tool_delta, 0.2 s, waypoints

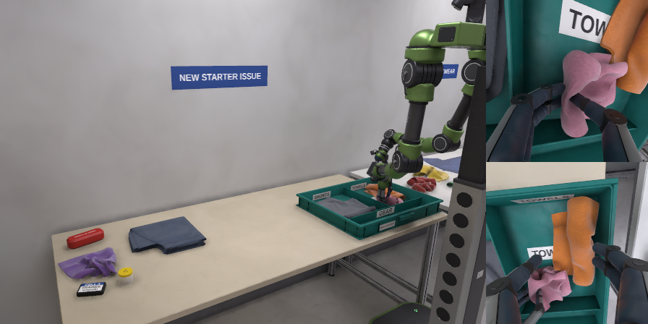R 835 673 2069, -2 100 5, 86 -1 50, 76, tips 0 -47 146, 12 46 146, -12 46 147. L 816 763 1877, 22 96 16, 79 -28 55, 5, tips 0 12 143, 12 -10 145, -12 -11 145. Base. Camera 815, 0 28 96, 100 0 0

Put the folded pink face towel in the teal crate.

R500500500500500500501t500500500i500500500m500500500 L501499502502500499495t500484492i500512495m500512495 B500500500
